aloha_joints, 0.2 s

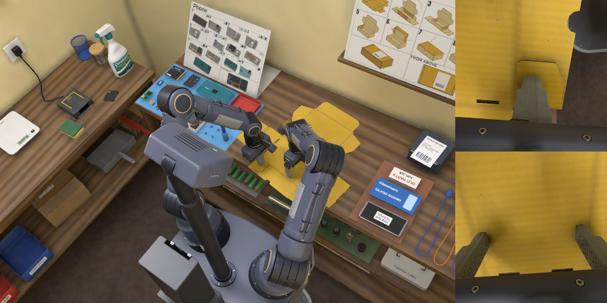R joints -22 54 10 87 -32 54 -29, 473 20 15, 0 0 -100, 99 -17 0, 100. L joints 1 32 9 114 -30 41 -69, 408 153 20, -1 -10 -100, -99 17 0, 0. Torso joints 448. Base. Camera -317 -519 1511, 38 44 -81, 60 -79 -15
[0.018, 0.553, 0.165, 1.989, -0.520, 0.721, -1.202, 0.00, -0.381, 0.937, 0.169, 1.525, -0.559, 0.944, -0.513, 0.91, 0.448, 0.000, 0.000, 0.000]

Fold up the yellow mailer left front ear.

[-0.017, 0.573, 0.164, 1.931, -0.524, 0.774, -1.180, 0.36, -0.379, 0.951, 0.162, 1.529, -0.565, 0.925, -0.508, 0.91, 0.447, 0.000, 0.000, 0.000]
